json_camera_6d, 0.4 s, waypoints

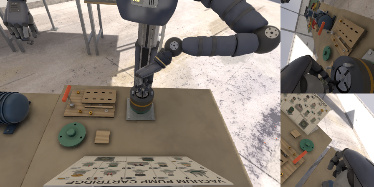R -417 -205 601, -6 66 75, 20 74 -64, 16, tips 17 25 107, 18 68 108, 6 44 74, -10 40 66, -22 39 59. L 10 -7 662, -7 94 34, 100 5 9, 0, tips 15 -39 124, 16 -55 125, 6 -44 66, -10 -41 59, -21 -41 53. Base. Camera 1490, 6 -66 -75
{"right": {"position": [-0.417, -0.205, 0.601], "rotation": [0.979, -0.110, 0.173, 0.197, 0.743, -0.639], "gripper": 0.016, "thumb": [0.017, 0.025, 0.107], "index": [0.018, 0.068, 0.108], "middle": [0.006, 0.044, 0.074], "ring": [-0.010, 0.040, 0.066], "little": [-0.022, 0.039, 0.059]}, "left": {"position": [0.010, -0.007, 0.662], "rotation": [-0.064, -0.341, 0.938, 0.995, 0.048, 0.086], "gripper": 0.000, "thumb": [0.015, -0.039, 0.124], "index": [0.016, -0.055, 0.125], "middle": [0.006, -0.044, 0.066], "ring": [-0.010, -0.041, 0.059], "little": [-0.021, -0.041, 0.053]}, "base": [0.000, 0.000, 0.000]}

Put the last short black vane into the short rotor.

{"right": {"position": [-0.417, -0.206, 0.601], "rotation": [0.979, -0.110, 0.173, 0.197, 0.743, -0.640], "gripper": 0.016, "thumb": [0.017, 0.025, 0.107], "index": [0.018, 0.068, 0.108], "middle": [0.007, 0.044, 0.074], "ring": [-0.010, 0.040, 0.065], "little": [-0.021, 0.039, 0.059]}, "left": {"position": [0.010, -0.002, 0.668], "rotation": [-0.065, -0.341, 0.938, 0.995, 0.049, 0.087], "gripper": 0.000, "thumb": [0.016, -0.045, 0.123], "index": [0.017, -0.050, 0.124], "middle": [0.006, -0.044, 0.066], "ring": [-0.010, -0.041, 0.059], "little": [-0.021, -0.041, 0.054]}, "base": [0.000, 0.000, 0.000]}
